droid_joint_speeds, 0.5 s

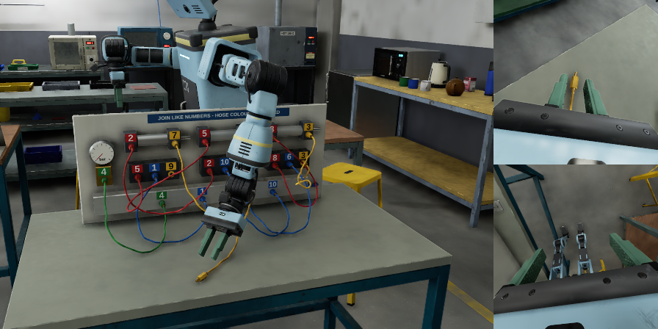R joints 96 35 -79 120 -85 100 -94, 345 -120 326, 0 0 -100, 0 -100 0, 110. L joints 25 98 -92 95 140 36 -15, 203 732 66, 58 49 -65, 64 -77 -1, 29. Torso joints 518. Base. Camera 486 1833 671, -32 -90 -30, -95 33 1

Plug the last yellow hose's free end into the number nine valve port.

[0.00, 0.00, 0.00, 0.00, 0.00, 0.00, 0.00, 0.00, -0.02, -0.29, 0.01, -0.34, -0.07, -0.03, 0.08, 0.74, 0.000, 0.000, 0.000, 0.000]
